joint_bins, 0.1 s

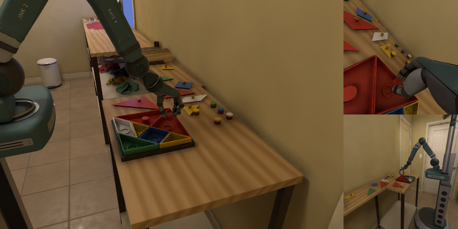R joints -6 28 129 -14 0, 538 63 75, 1 0 -100, 100 10 1, 22, tips 15 29 125, 21 66 125, 4 66 125. Torso joints 686. Base. Camera 266 -731 532, 29 83 -48, 94 -34 -1

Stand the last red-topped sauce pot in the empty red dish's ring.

128 128 129 127 128 19 128 128 128 128 128 128 128 128 128 128 128 128 128
